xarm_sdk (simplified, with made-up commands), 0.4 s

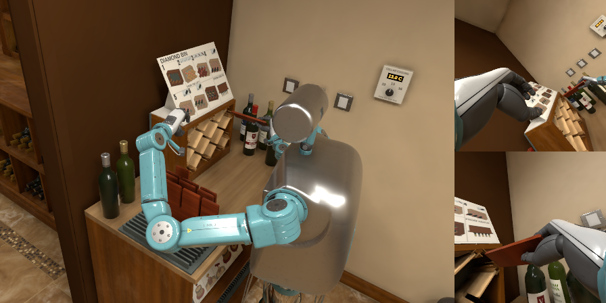R 355 -602 276, 92 -36 -16, -15 -69 71, 4, tips 14 37 125, 21 55 126, 4 56 125. L 485 -46 465, 7 -77 -63, -5 63 -77, 30, tips 15 -24 124, 21 -69 125, 4 -69 125. Base. Camera -20 944 1053, 27 -81 -52, -92 -37 10
right.set_servo_cartesian([355.4, -602.3, 276.3, 103.0, -43.6, 59.4])
right.set_gripper_position(31)
right.move_thumb(14.4, 37.2, 124.8)
right.move_index(20.5, 55.0, 126.1)
right.move_middle(3.6, 56.5, 125.3)
left.set_servo_cartesian([485.2, -45.7, 464.8, -129.3, 0.0, -175.2])
left.set_gripper_position(264)
left.move_thumb(14.8, -24.3, 124.2)
left.move_index(21.2, -69.1, 125.5)
left.move_middle(3.7, -69.2, 125.2)
base.move(0.0, 0.0, 0.0)

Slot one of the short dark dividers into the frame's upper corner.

right.set_servo_cartesian([362.5, -603.9, 277.8, 102.5, -44.6, 59.2])
right.set_gripper_position(0)
right.move_thumb(18.1, 59.2, 116.7)
right.move_index(20.2, 39.8, 119.5)
right.move_middle(4.1, 50.4, 122.9)
left.set_servo_cartesian([484.8, -45.5, 465.1, -129.3, 0.0, -175.2])
left.move_thumb(14.7, -24.4, 124.2)
left.move_index(21.2, -68.6, 125.6)
left.move_middle(3.8, -68.8, 125.2)
